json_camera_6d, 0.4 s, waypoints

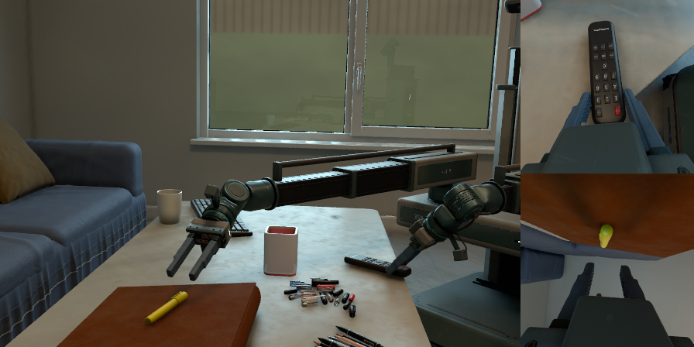R -145 185 1078, -34 54 -77, 93 8 -36, 36. L 332 227 1395, -49 68 55, 66 -12 74, 45. Camera 928, 2 -99 -17
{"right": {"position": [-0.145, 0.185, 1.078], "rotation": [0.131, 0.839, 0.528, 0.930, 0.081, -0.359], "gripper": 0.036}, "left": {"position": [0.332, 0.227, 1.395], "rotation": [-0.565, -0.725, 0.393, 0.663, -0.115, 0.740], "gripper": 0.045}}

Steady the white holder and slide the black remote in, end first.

{"right": {"position": [-0.143, 0.103, 1.064], "rotation": [0.131, 0.840, 0.526, 0.930, 0.080, -0.359], "gripper": 0.036}, "left": {"position": [0.333, 0.145, 1.381], "rotation": [-0.563, -0.728, 0.392, 0.664, -0.115, 0.739], "gripper": 0.035}}
